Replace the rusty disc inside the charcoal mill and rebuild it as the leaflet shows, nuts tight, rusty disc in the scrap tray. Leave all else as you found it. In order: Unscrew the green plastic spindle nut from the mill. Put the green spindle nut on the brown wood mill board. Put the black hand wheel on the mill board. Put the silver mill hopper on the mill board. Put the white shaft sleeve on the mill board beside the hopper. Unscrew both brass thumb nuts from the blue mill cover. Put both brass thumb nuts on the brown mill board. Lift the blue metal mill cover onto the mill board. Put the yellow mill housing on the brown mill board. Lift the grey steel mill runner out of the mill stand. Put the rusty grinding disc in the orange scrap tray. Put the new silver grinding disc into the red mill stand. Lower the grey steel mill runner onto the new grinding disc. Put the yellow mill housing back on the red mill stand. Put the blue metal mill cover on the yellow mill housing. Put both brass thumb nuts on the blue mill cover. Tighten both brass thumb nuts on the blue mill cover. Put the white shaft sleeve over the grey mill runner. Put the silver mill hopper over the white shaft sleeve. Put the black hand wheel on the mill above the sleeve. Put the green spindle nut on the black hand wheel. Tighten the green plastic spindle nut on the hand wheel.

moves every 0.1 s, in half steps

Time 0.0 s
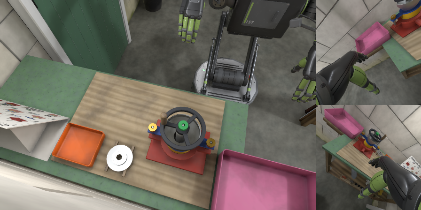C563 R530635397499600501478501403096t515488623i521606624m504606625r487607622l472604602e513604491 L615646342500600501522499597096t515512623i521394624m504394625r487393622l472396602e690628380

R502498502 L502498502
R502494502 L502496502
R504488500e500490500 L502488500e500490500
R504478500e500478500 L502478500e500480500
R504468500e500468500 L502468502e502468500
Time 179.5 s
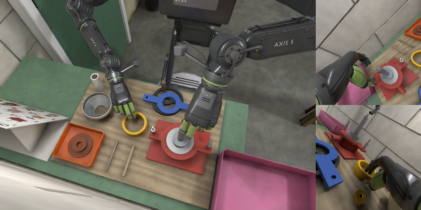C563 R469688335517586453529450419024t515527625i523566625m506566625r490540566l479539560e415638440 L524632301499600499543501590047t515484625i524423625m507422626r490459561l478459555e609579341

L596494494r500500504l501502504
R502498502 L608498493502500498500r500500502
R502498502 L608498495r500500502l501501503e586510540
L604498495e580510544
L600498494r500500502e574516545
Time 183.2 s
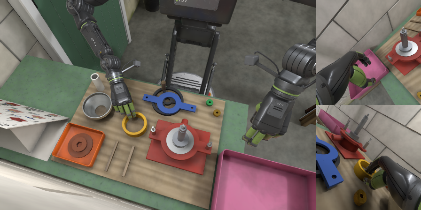C563 R469688335517587453529450418008t515534624i523556625m506557625r491540561l480539555e415638440 L566638298500600500544500590047t515485625i524423625m507422626r490459566l479461559e643588358

Rr500500497l500500498
hold
R500490502r499501497l500500498
R500478502
R502454502t501512496l500501499
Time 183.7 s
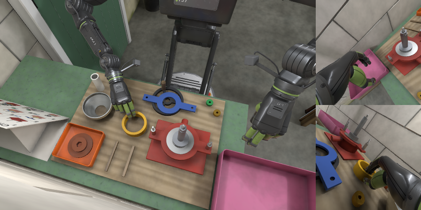C563 R468686335517587453529450418008t515534624i523556625m506557626r490541557l479539552e414637440 L565638298500600500544500590047t515485625i524423625m507422626r490459566l479461559e643588358

R502430504t502514495i499493498m499491496r500501499l500501499
R502408504t502516494i499492497m499491495
R500396504t502517494m499490495r500501499l500501499
R502390504r500501499
R502388504l500501499
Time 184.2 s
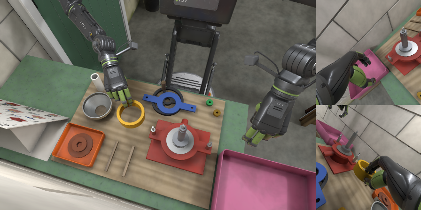C563 R469660335517587453529450418007t515534624i524556625m506557625r490542556l478541551e408622439 L565638298500600500544500590047t515485625i524423625m507422626r490459566l479461559e643588358

R502388502
R502388502e488442493
R510392500
R522400493
R545420482
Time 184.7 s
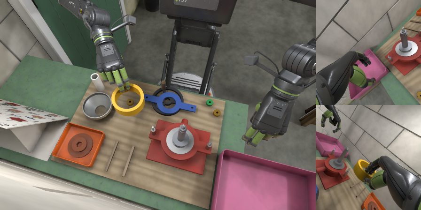C563 R472633334517587453529450418007t515534624i524556625m506557625r490542556l478542551e406609435 L565638298500600500544500590047t515485625i524423625m507422626r490459566l479461559e643588358

R567446471
R586468462
R594484456e541518388
R598492454
R598496456
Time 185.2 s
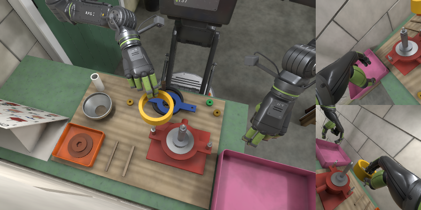C563 R496628322517587453529450418007t515534624i524556625m506557625r490542556l478542551e415613408 L566638298500600500544500590047t515485625i524423625m507422626r490459566l479461559e643588358

R592496460
R580496465
R561506475
R537524486e533516471
R516550495e516528495
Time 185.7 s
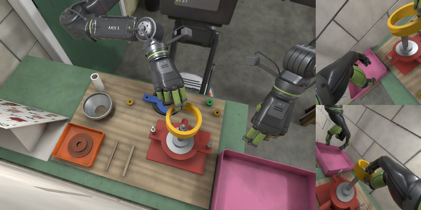C563 R513632314516587453529450418007t515534624i524556625m506557625r490542556l478542551e429617391 L566638298500600500544500590047t515485625i524423625m507422626r490459566l479461559e643588358

R504572500e510546510
R498592502e507558520
R498596502e507560524
R498588502e509554522
R500570502e509542518
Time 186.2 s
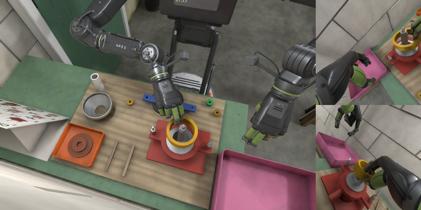C563 R513656314517587453529450418007t515534624i524556625m506557625r490542556l478542551e431631395 L566638298500600500544500590047t515485625i524423625m507422626r490459566l479461559e643588358

R500550502e507530514
R498534504e506522510
R498526504500502500500e506516506
R498522504
R500514502
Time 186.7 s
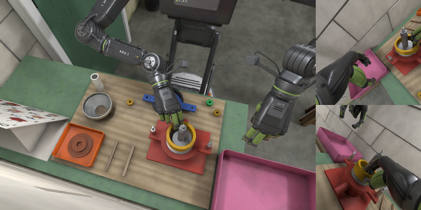C563 R513665314516587453528450418007t515534624i524556625m506557625r490542556l478542551e432637398 L566638298500600500544500590047t515485625i524423625m507422626r490459566l479461559e643588358

hold
R498498502
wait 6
R498496504
hold
hold
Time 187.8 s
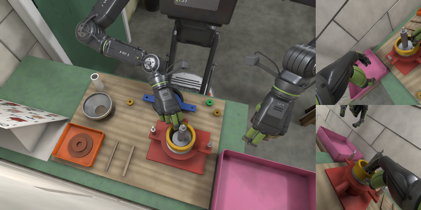C563 R513666314516587453528450418007t515534624i524556625m506557625r490542556l478542551e432638398 L566638298500600500544500590047t515485625i524423625m507422626r490459566l479461559e643588358

hold
R498496502498500498500
R498500502496500498500
R498502504t501517494r499501500
R500504504
R500504502
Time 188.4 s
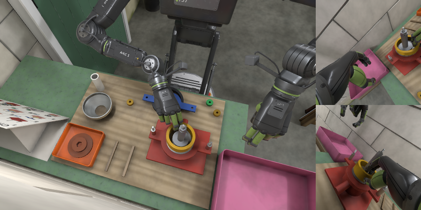C563 R513667314517586452528449419007t515534624i524556625m506557625r489543556l478542551e433639399 L566638298500600500544500590047t515485625i524423625m507422626r490459566l479461559e643588358

R500506502
R500506504
R500504504
R498502502
hold
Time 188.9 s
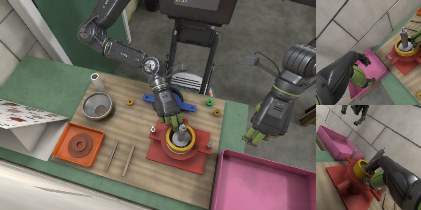C563 R513669314517586452528449419007t515534624i524556625m506557625r489543556l478542551e433640400 L566638298500600500544500590047t515485625i524423625m507422626r490459566l479461559e643588358

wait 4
R500496502
R500496500
hold
hold
hold
Rt500509498i499497499m500495498 Lt500499500m499501500
R500492502t501500500i500499500m500499500
